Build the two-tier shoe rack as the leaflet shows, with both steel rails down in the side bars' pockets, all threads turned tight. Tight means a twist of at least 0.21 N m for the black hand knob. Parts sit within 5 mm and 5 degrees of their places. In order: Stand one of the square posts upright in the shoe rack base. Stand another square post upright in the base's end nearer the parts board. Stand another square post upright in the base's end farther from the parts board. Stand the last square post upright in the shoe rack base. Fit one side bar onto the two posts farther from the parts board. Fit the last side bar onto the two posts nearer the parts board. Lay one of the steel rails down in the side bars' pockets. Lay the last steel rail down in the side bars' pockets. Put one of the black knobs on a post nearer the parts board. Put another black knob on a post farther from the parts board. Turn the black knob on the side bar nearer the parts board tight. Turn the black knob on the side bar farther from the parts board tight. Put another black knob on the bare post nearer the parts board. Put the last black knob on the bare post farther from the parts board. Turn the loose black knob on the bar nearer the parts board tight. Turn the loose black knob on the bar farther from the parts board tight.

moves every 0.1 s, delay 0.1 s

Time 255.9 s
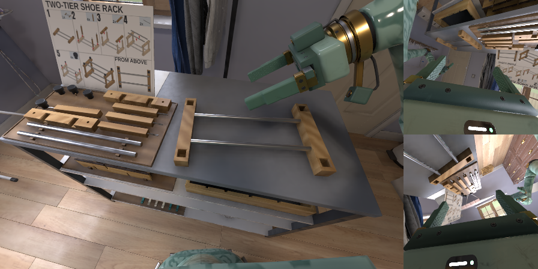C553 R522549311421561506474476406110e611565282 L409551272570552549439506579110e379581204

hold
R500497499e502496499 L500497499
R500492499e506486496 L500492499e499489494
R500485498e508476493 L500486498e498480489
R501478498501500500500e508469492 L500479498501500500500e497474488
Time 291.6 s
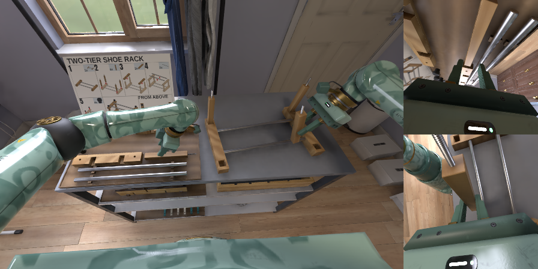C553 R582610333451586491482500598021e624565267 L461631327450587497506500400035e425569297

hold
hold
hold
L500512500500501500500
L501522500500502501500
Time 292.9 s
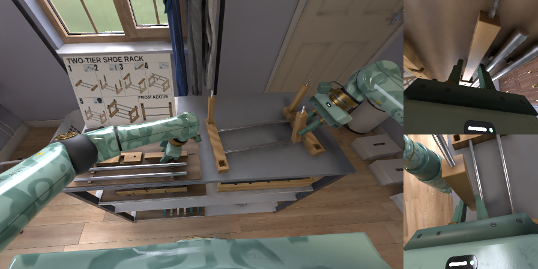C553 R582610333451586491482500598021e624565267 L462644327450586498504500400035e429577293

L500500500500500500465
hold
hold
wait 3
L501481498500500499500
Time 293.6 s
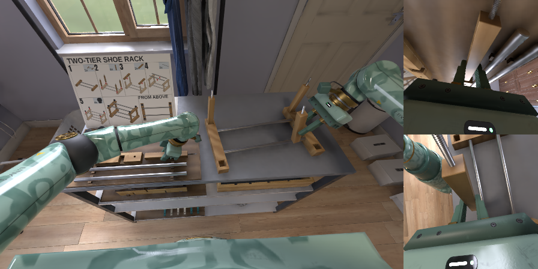C553 R582610333451586491482500598021e624565267 L462644327450586498504500400021e429577293

L503464497501500495500
L508458493503498483500e465485500
L514461486505496471500
R499499499 L518465483505495464500
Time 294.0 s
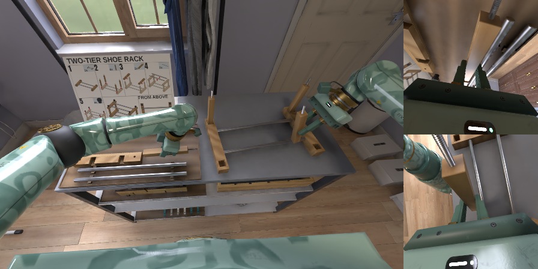C553 R582610333450586491482500598021e624565267 L464631325464593500506502400021e415572292

L520467482505496461500
L521467482505496460500
L520467483505496461500e463521458
L517470485503496465500e472520460
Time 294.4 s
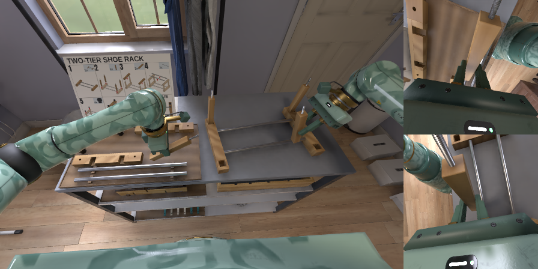C553 R582610333450586491482500598021e624565267 L473618318518598506514503401021e398578278

L513476488502497472500
L508485493502498484500
hold
L500499500500500499500
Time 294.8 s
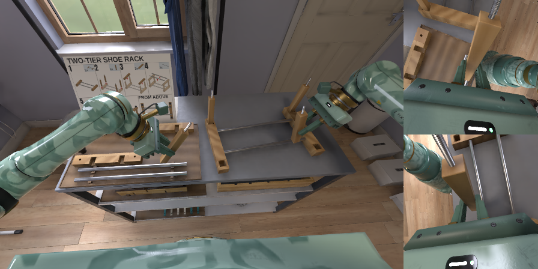C553 R582610333451586491482500598021e624565267 L478609314549587509518500402021e392582270

hold
hold
L500499499
B500494500
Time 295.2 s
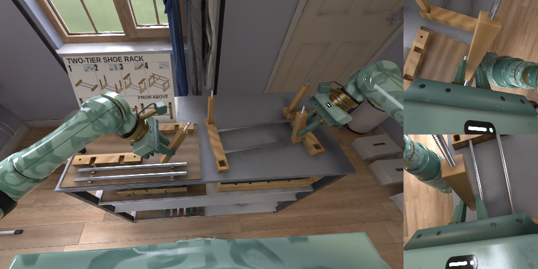C553 R582610333451586491482500598021e624565267 L477610314549587509518500402021e392582270

B500484500
B500473501
B500463501
B501456501
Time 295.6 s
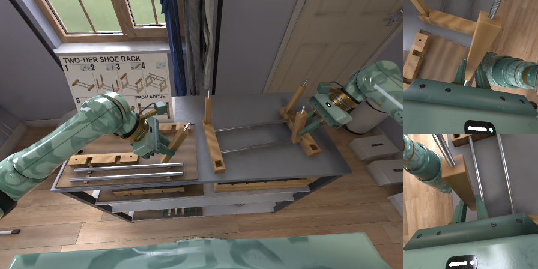C553 R582610333451587491482500598021e627565267 L478610314549587509518500402021e395582270

B501452501
B500451501
B500452502
B500457501
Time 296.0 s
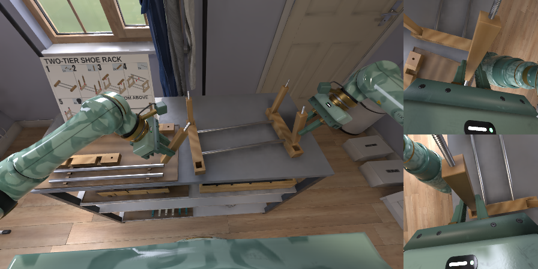C553 R582610333451586491482500598021e627565267 L477610313549587509518500402021e395582269

B500464501
B500474500
B501485501
hold
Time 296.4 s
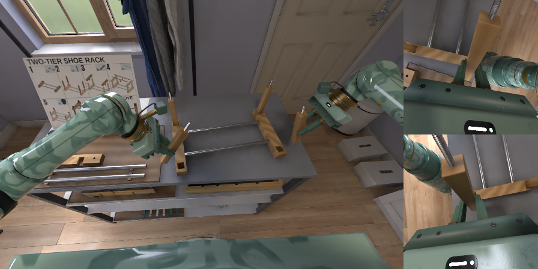C553 R582610333450586491482500598021e624565267 L477609314549587509518500402021e392582270

hold
hold
hold
hold
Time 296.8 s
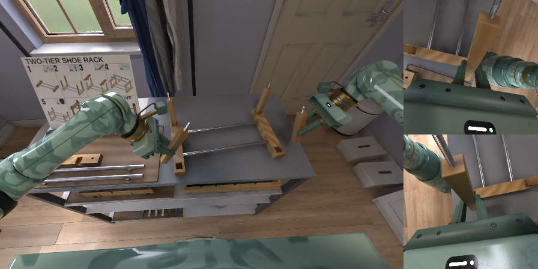C553 R582610333451587491482500598021e625565267 L478610314549587509518500402021e393582270

hold
hold
R498501499499500508500 L501502500502500492500
R497502498497500515500 L503505501503501484500
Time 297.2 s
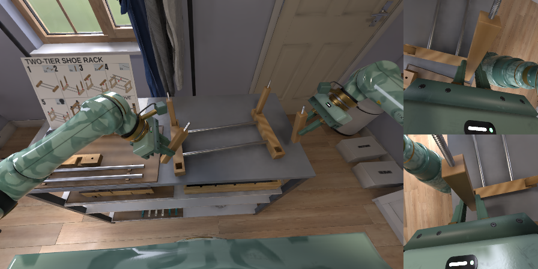C553 R582610333450586491482500598021e624565267 L478609314550586509518500402021e392583268

R496503498496500518500 L503507501503501482500
R497501499497500515500 L502505501503500485500
R498501499498500509500 L501503501502499490500
hold
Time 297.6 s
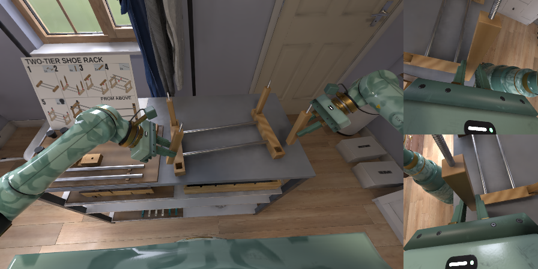C553 R581611333432572487482500598021e622568267 L479612314568572512517500402021e390589257

R500500499500500501500 L500499500501500499500
L500500499
L500500499
hold
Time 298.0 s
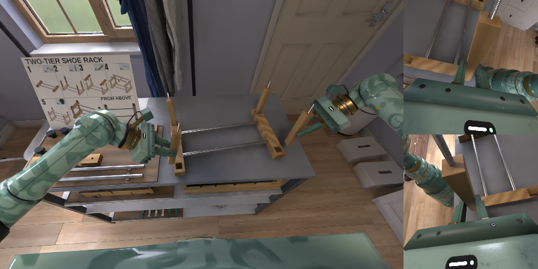C553 R581611332430571487482500598021e622569267 L479612314570570513518500402021e390589257

hold
hold
R493509499499500503500 L501505499501501493500
R487519498498500507500 L502511499502501486500
R487521498498500507500 L502515499502501484500
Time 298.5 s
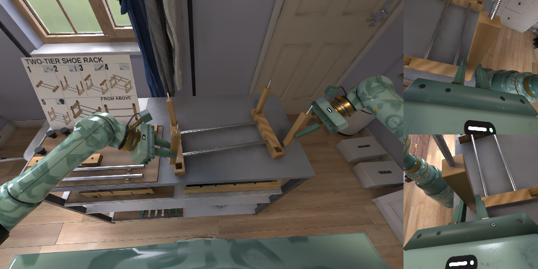C553 R578615332427567486482501598021e620571268 L479615314576563513517500401021e390591253

R493516499 L501515500502500486500
R498512500500500501500 L501514500501500491500
R499510500 L501512499
R500509500 L500510499
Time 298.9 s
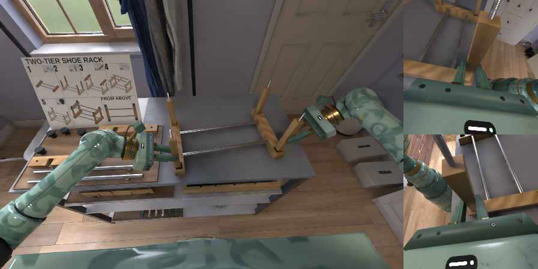C553 R576621332425564486482501598021e618575268 L480620314584552513516499401021e393596247

R500508499 L500509499
R500504499 L500506499
hold
hold
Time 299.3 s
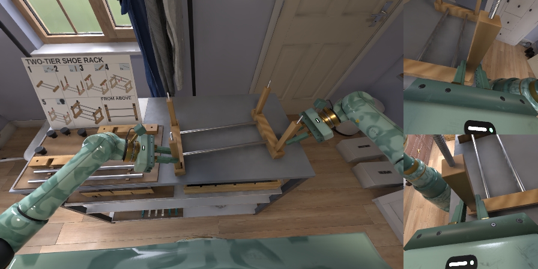C553 R576623332425564486482500598021e617576269 L480622314585551514516499401022e393596246

L500493500e500500501
L500482499500500502500
R500499500 L499476499499500507500
L497480499498500513500
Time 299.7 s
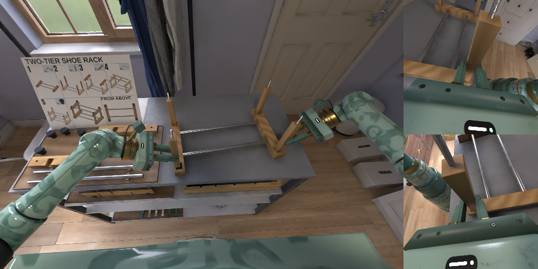C553 R576623332425565486482501598021e617576268 L480616314582555513516499401021e392594248

L496486500497499516500
L497490500497499514500
L498494500498499509500
L499497500499500504500
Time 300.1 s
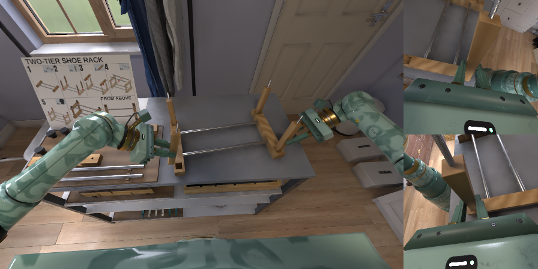C553 R576623332425564486482501598021e617576268 L478612314570570512518499402021e389588257

hold
L500500499
hold
hold
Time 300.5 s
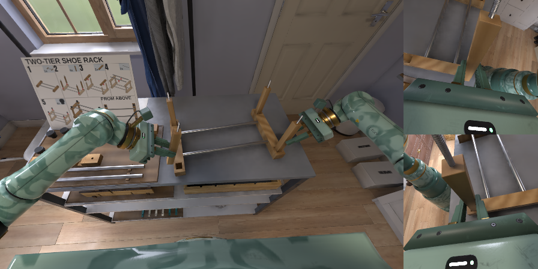C553 R576623332425565486482501598021e617576268 L478612314569571512518499402021e390588257

hold
L502506499502501492500
L504512499503501485500
L503515500503501483500
L502515500503500485500
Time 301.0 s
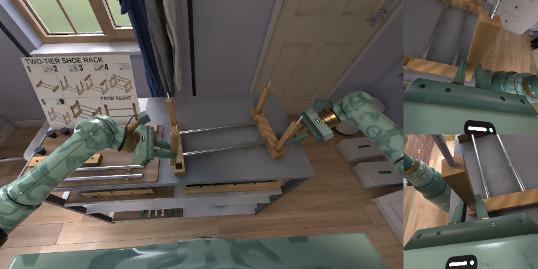C553 R576623332425565486482501598021e617576268 L479615314579561512516499401021e391593250

L501514500
L500512500501500497500
L500510500
L500510499
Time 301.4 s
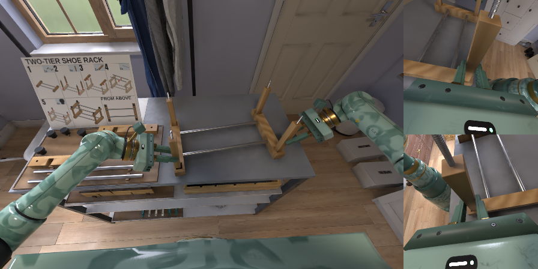C553 R576623332425565486482501598021e617576268 L480621314585551513516499401021e393596246

L500506499
hold
hold
hold
hold
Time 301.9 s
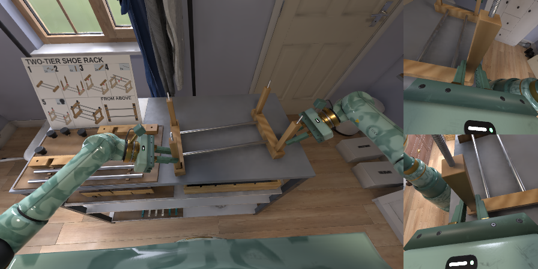C553 R576623332425565486482501598021e617576269 L480622314585551514516500401021e393596246

L500504499
hold
L500503499
L499503498499500501500
L498503499
hold
L499502500
L499503500
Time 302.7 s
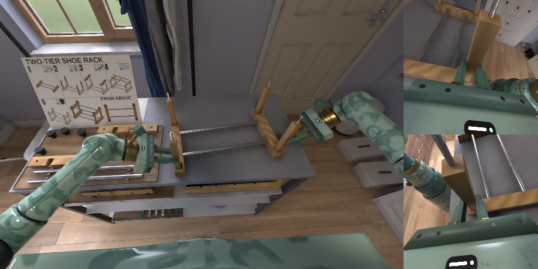C553 R576623332425564486482501598021e617576269 L480622314585550514516499401021e393596246

hold
L500503500
hold
L500503499
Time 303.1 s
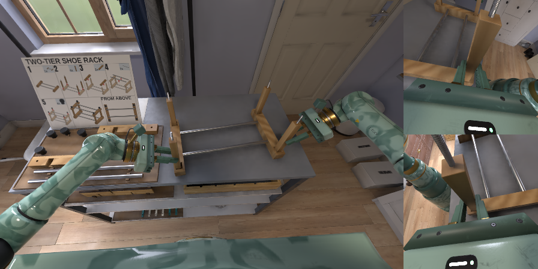C553 R576623332425565486482501598021e617576269 L480622314585551513516499401021e393596246

L501503498
hold
L500502497
hold
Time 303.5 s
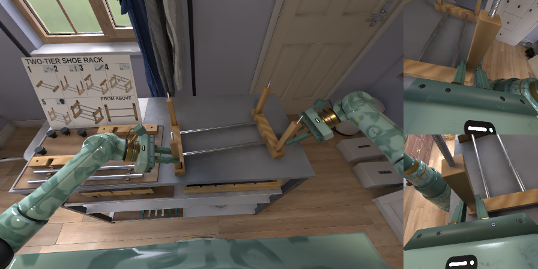C553 R576623332425565486482501598021e617576269 L480622314585551514516500401021e393596246

L500502497
L499503497
L498502496
L498503497
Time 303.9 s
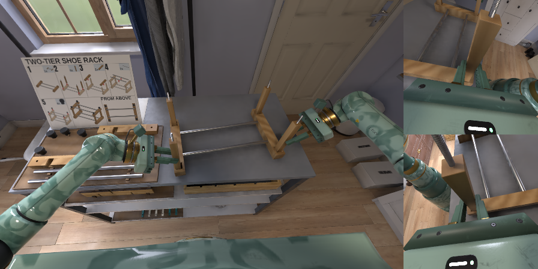C553 R576623332425564486482501598021e617576268 L480622313585550514516500401021e393596245

L498503499
L498503501
L498503501
L497503502
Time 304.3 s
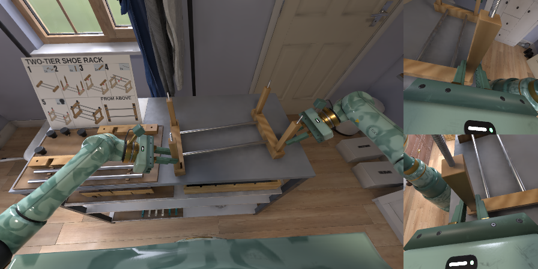C553 R576623332425564486482501598021e617576269 L480622314585550513516499401021e393596246

L498503503
L498503503
L499503502
L500503502
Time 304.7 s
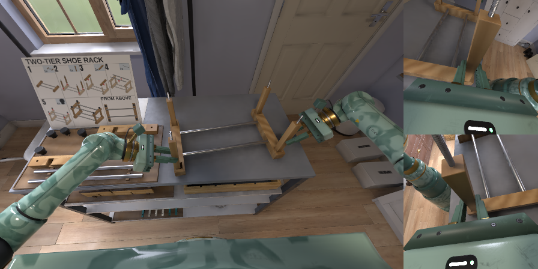C553 R576623332425565486482501598021e617576269 L479622315585551513516498401021e393596247

L501503502
L502502502
L502502501
L503502500
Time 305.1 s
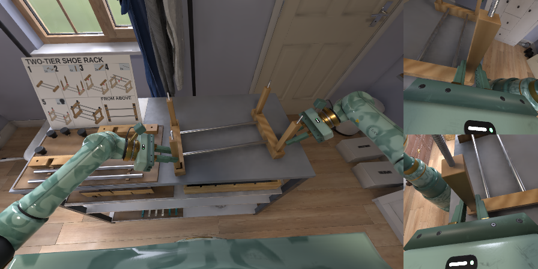C553 R576623332425565486482501598021e617576269 L480622315585551513516499401022e393596247

L503502499
L503502498
hold
L500501499
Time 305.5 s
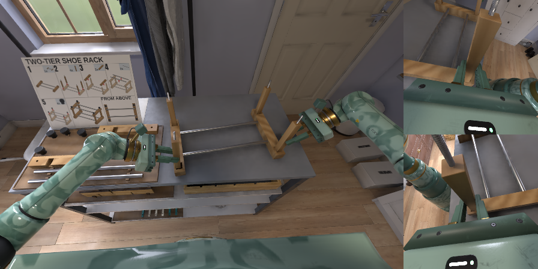C553 R576623332425565486482501598021e617576268 L481622315585551514516500401022e394596247

L499502500499499500500
hold
hold
L500503499
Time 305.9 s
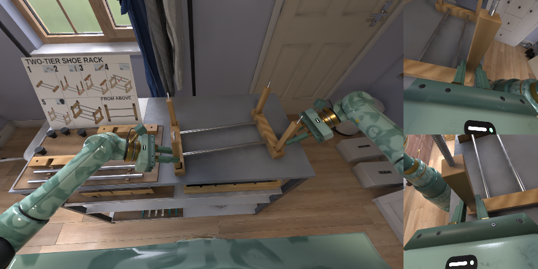C553 R576623332425565486482501598021e617576269 L480622315585551514517499401021e393596246

L500503498
L500503497
L500503496
L500503495
L500502495
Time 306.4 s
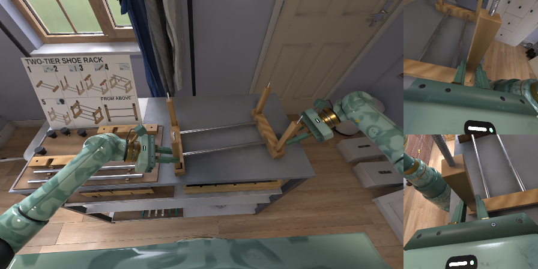C553 R576623332425564486482501598021e617576268 L480622314585551515517500402021e393596245

L500502495
L499503497
L498502498
L498503498
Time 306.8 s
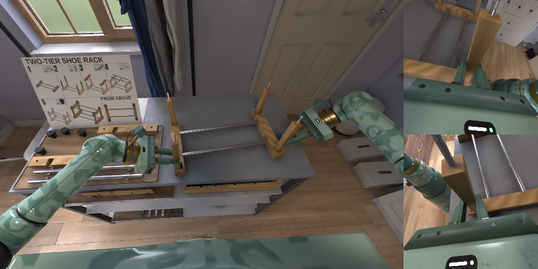C553 R576623332425565486482501598021e617576269 L480622313585551515517500401021e393596245

L498503499
L496503499
hold
L496503499
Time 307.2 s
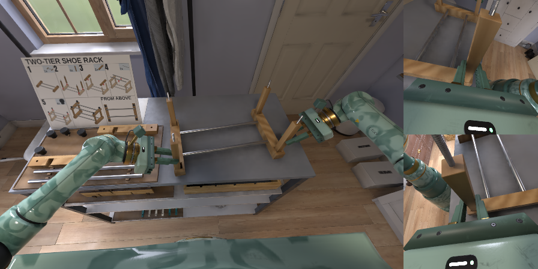C553 R576623332425564486482501598021e617576269 L480622313585550514517499401022e392596245

L496503500
L496503501
L496503501
L496503502
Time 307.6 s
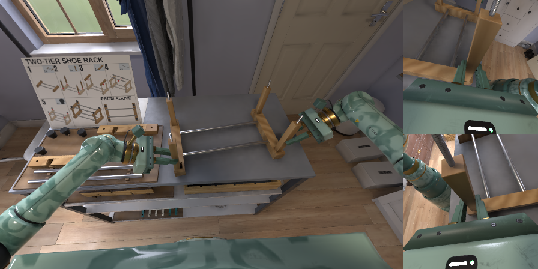C553 R576623332425564486482501598021e617576269 L479622314585550514517499401021e392596245

hold
L498503502
L499503502
hold
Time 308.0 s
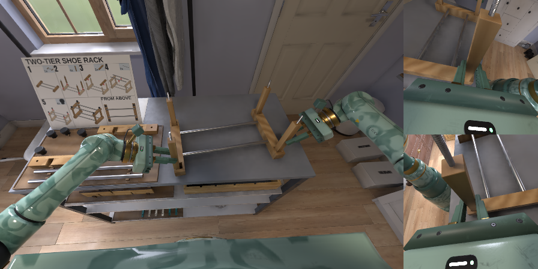C553 R576623332425565486482501598021e617576269 L479622314585551514517498401021e392596246

L499503502
L500503502
L501503502
L501503502
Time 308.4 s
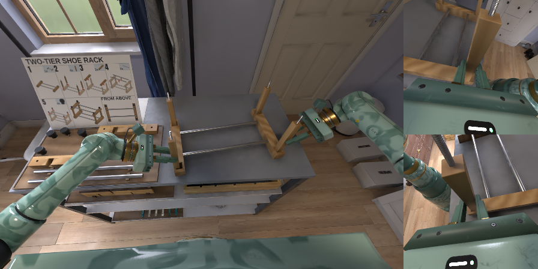C553 R576623332425565486482501598021e617576269 L479622315585551514517498401021e393596246

L502502501
L502502501
L502502501
L502502501
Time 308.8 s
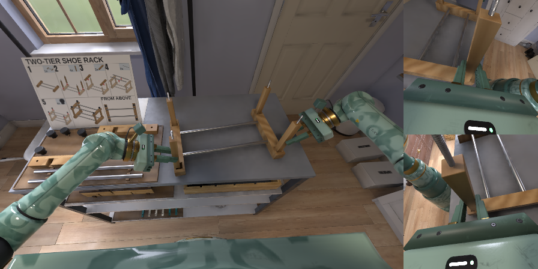C553 R576623332425565486482501598021e617576269 L480622315585552514517499401022e393596247

L503502500
L503502500
L502502501
L501502500
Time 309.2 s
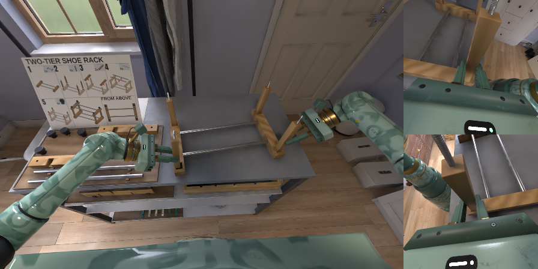C553 R576623332425565486482501598021e617576269 L480622315585552514517499401022e393596247

L500502499
hold
hold
hold
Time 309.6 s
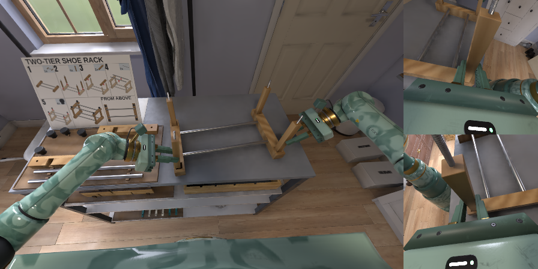C553 R576623332425565486482501598021e617576269 L480622315585551514517499401021e393596247

hold
L501502499
L502502499
L502502498
L502502498
L502502497
hold
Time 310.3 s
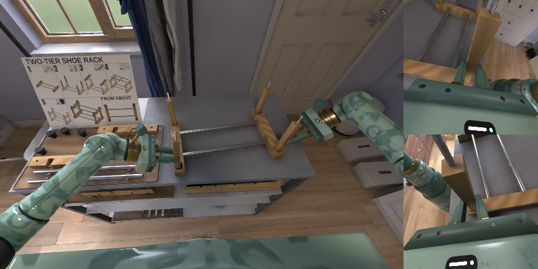C553 R576623332425565486482501598021e617576269 L481622315584552515517500401021e393596246

L501502497
L501502496
hold
L500502496
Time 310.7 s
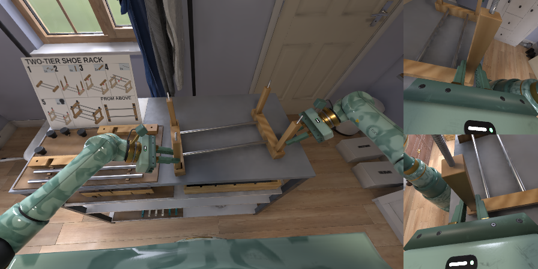C553 R576623332425565486482501598021e617576268 L481622314585551515517500401021e393596246

L499502497
L499502497
L498502497
hold
